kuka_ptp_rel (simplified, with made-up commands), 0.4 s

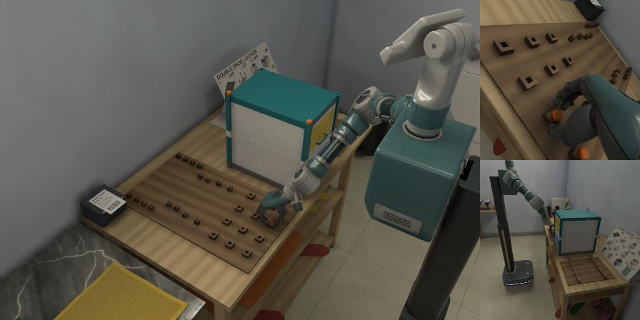R joints 53 45 -109 95 3 -34 82, 456 -119 816, 0 0 -100, 91 40 0, 30, tips 15 24 124, 24 69 125, 6 70 125, -10 40 66, -22 39 60. Torso joints 878. Base. Camera -49 857 2010, 42 -64 -64, -83 -55 0

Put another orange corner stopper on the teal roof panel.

GRIP(19.4)
SET_thumb({thumb_x -0.1, thumb_y 6.1, thumb_z 0.0})
SET_index({index_x 0.0, index_y -7.1, index_z 0.1})
SET_middle({middle_x 0.2, middle_y -6.5, middle_z 0.1})
